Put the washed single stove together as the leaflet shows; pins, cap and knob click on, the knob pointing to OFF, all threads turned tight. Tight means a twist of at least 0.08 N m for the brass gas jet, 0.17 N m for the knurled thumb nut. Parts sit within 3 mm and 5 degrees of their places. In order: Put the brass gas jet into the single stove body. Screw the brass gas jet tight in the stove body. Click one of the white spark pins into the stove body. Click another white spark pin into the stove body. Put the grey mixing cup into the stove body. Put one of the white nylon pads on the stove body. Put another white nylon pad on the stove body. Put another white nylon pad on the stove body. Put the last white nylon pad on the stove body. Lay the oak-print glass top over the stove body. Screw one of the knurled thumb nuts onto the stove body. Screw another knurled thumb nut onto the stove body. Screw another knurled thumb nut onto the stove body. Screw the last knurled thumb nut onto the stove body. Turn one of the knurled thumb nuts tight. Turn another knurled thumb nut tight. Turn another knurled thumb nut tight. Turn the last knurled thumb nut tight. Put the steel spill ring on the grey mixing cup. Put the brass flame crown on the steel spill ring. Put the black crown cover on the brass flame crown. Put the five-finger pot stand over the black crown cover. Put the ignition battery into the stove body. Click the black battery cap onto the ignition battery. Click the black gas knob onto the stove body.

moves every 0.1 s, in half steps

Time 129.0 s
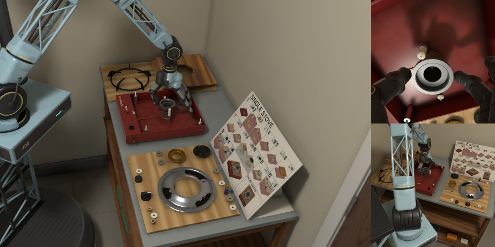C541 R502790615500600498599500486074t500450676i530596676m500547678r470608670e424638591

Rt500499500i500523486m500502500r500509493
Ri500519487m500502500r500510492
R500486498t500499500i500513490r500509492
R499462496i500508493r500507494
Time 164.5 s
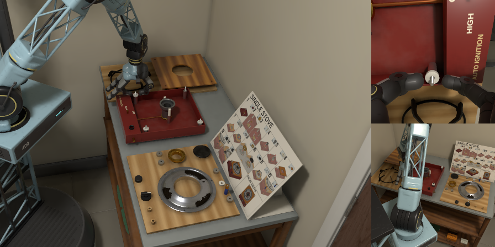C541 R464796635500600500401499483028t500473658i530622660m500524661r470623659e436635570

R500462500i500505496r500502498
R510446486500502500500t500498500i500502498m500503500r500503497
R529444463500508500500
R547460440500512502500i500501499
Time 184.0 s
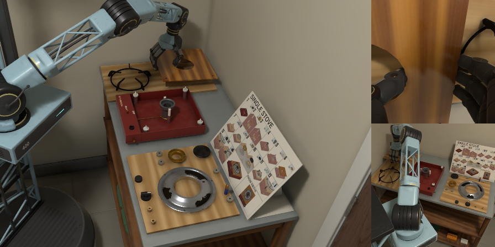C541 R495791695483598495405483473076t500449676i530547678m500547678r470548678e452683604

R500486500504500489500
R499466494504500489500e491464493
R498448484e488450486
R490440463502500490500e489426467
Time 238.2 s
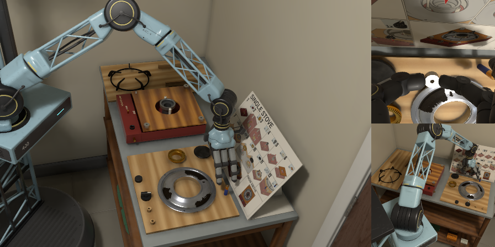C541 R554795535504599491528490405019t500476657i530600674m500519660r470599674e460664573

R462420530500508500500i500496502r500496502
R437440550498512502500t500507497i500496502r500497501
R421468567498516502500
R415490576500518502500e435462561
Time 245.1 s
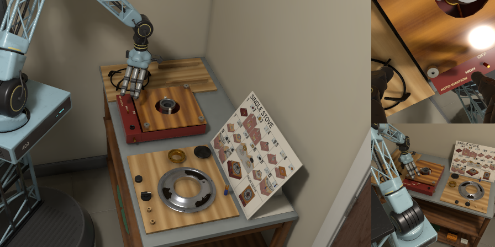C541 R469781636497599490481490402135t500419676i530622659m500578678r470624658e387637615

R521494507502444500500t500507500m500489500
R521496507502444500500t500506500m500489500e518494485
R521498505502444500500t500506499m500489500
R521498505502446500500t500507499m500489500
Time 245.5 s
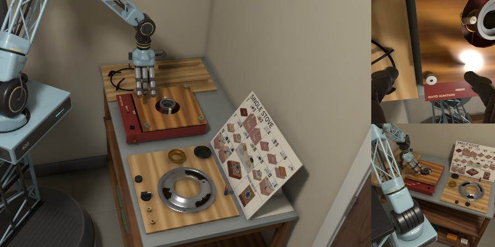C541 R473781638501600491524491403114t500427677i530622659m500564678r470624658e391635611

R523498504502446500500t500508499m500489500
R521498507502444500500t500508500m500489500
R521498507502444500500t500509500m500488500
R521498505502444502500t500509500m500488500
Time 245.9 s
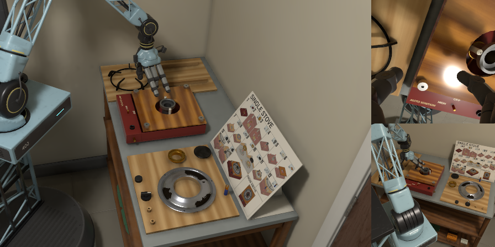C541 R478780639505600493562492422092t500436676i530622659m500551678r470624658e397634607

R521500505502444502500t500509500m500488500
R521500505502446500500t500509500m500489500
R521498505502446500500t500509500m500489500
R521498505500444502500t500509500m500488500
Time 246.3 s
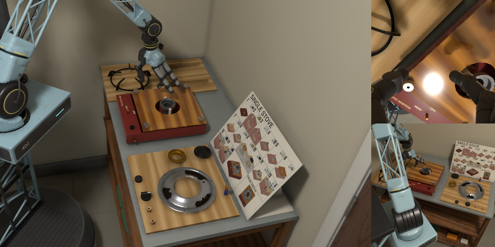C541 R483780640506600497589493455068t500446676i530622659m500537678r470624658e404633601

R523500504500444502500t500510500m500488500
R523500506502444502500t500511500m500495500
R523498506502444500500t500512500m500496500e529502481
R523498504502446500500t500512500
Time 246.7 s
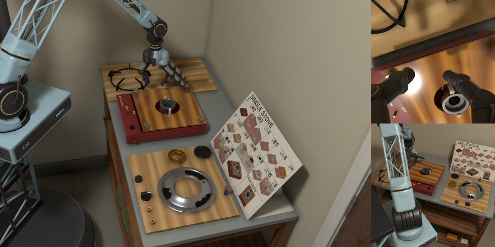C541 R488780642506600500600494497047t500458676i530622659m500528678r470624658e412633597

R519500505500446502500t500512500
R523500504500444502500t500504500m500498500
R523500506500444500500t500503499i500502498m500494498r500499500
R521500505500444500500t500502500i500503497m500500499r500501499
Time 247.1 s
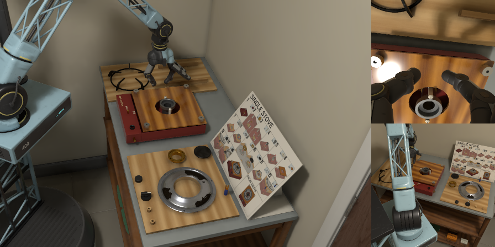C541 R493780643504600502592495539035t500466676i530622660m500524678r470623658e419634592

R523500504500444502500t500505500m500501500
R523500504500444502500i500503497
R523500506500446502500t500502500m500497500
R521498507500446500500t500506498i500500499m500490497r500499501
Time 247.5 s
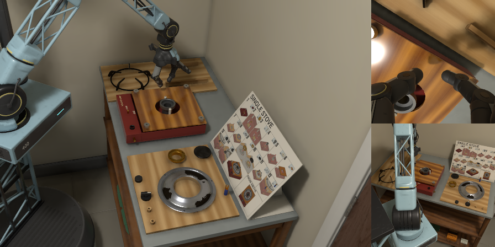C541 R498780645502600503568496574031t500470676i530621660m500524678r470623659e427637587

R523500504500444500500t500502500i500504497m500499500r500502498
R521500505500444500500m500504501
R523498506500444500500i500505496e528516487
R521500507500444500500i500504496r500503497e527518490
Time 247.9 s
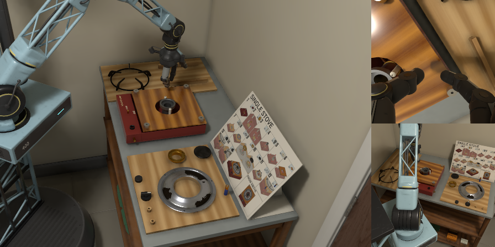C541 R503780646501600503530497595028t500472676i530622659m500524678r470622659e433640584

R521500507500444500500
R523500504498444500500
R523498504498446500500i500501499
R521502507500446500500r500504496
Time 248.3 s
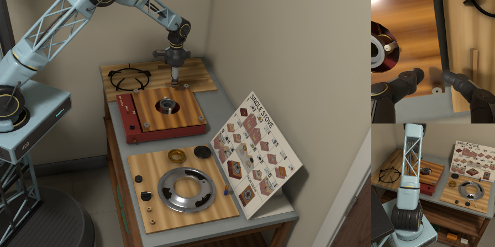C541 R508780648499600502488498599029t500472676i530625657m500525678r470622659e440644581

R523500506500444500500
R523500506500444500500
R521500507500444500500
R521500505500444498500
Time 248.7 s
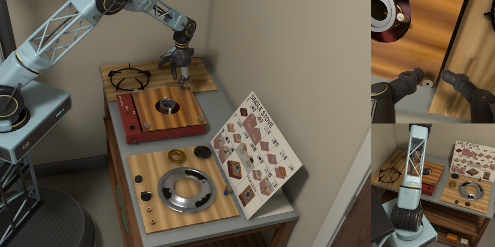C541 R513780649498600501447498585029t500472676i530625657m500525678r470622659e446649578

R521500507500444498500
R521502507500446498500
R523502506500446500500
R523502504500444498500
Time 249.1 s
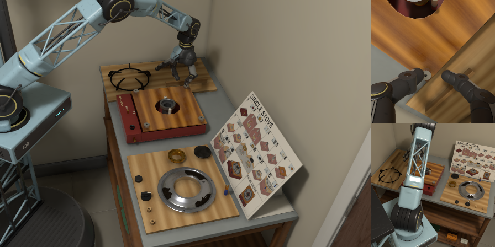C541 R517781651498600500417498555029t500472676i530625657m500525678r470622659e452654575

R521502505500444498500
R519504507500450498500
R517506505500458500500
R510504502500474500500
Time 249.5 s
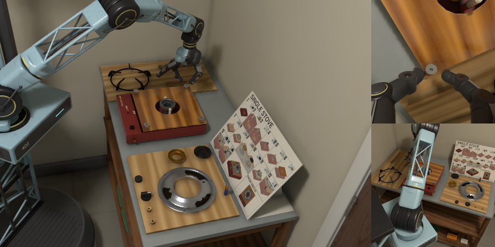C541 R522782652499600500402499520029t500472676i530625657m500525678r470622659e456660573

hold
hold
hold
R498516498502500500500
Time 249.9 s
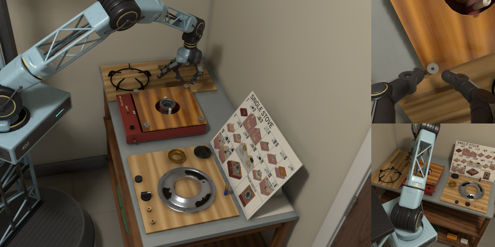C541 R522782652499600500401499516029t500472676i530625657m500525678r470622659e457660573

R498528498
R500530498
R500522500500500498500t500502500m500499500r500502498
R498510500t500505500m500495500
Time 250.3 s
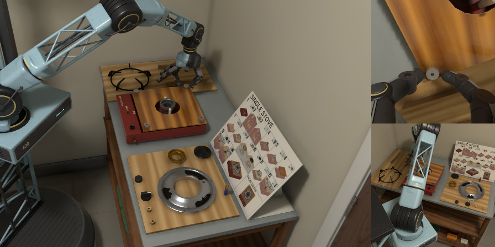C541 R522788652500600500401500516029t500473676i530625657m500525678r470622659e458662574

hold
Rt500505500m500495500r500503497
Rt500499500m500495500
Rt500501500m500499500
Rt500506498i500497502m500493497r500503498
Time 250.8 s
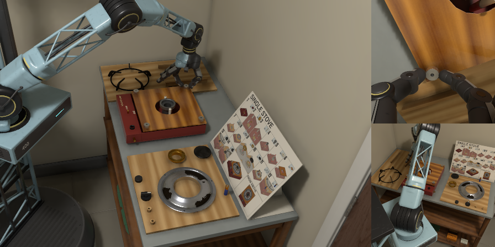C541 R522788652500600500401500516022t500475676i530625657m500520678r470620661e458662574

Rt500511496i500493506m500488495r500499501
R500500498500506500500t500513495i500493506m500484493r500494504
R500500500500538500500i500492506r500492506e488492516
R500498500500574500500t500512496i500492506m500484494r500492506
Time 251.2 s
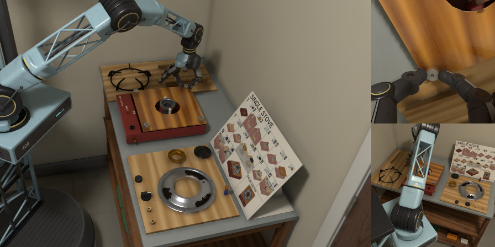C541 R522788652500600500404500528018t500477675i530617663m500519677r470616664e457661575

R500498500500590500500i500492506r500492505
R500500500500594502500i500492505r500492505
R500500500500594502500t500507498i500492505m500490497r500492505
R500500500500594500500t500504499i500493504m500494498r500494504
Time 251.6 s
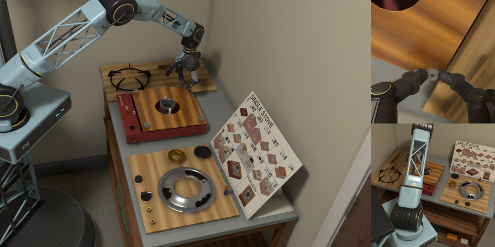C541 R522788652499600500445499583018t500478675i530607670m500519678r470607670e452659582

R500500500500594500500i500499501r500499500
R500500500500594500500i500503498r500504497
R502500500500594500500i500505497r500506496e473494537
R500500500500596500500t500504499i500505497r500506497
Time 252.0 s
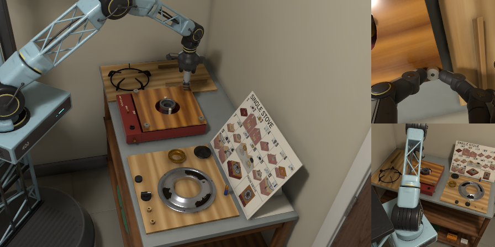C541 R522788652500600501514500599019t500478676i530608669m500520678r470608669e447658589

R500500498500596500500r500504498
R502500498500594500500
R502500498500594500500
R500502498500594500500
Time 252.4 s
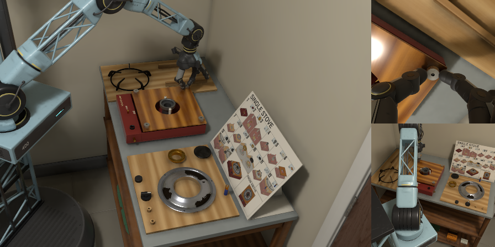C541 R523788652500600501576500565019t500478676i530611668m500520678r470611667e442657595

R500502498500594500500
R500502498500594500500
R500502498500594500500
R500502498500594502500
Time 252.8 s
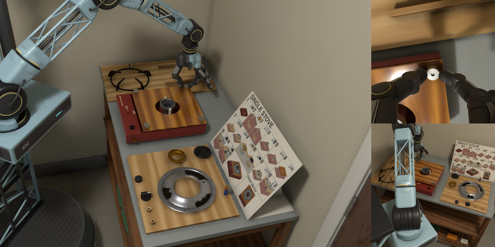C541 R523788652500600501600500498019t500478676i530611668m500520678r470611667e437658602

R500502498500594502500e476512538
R498502498498594500500
R498502498498594500500
R498502498500592500500
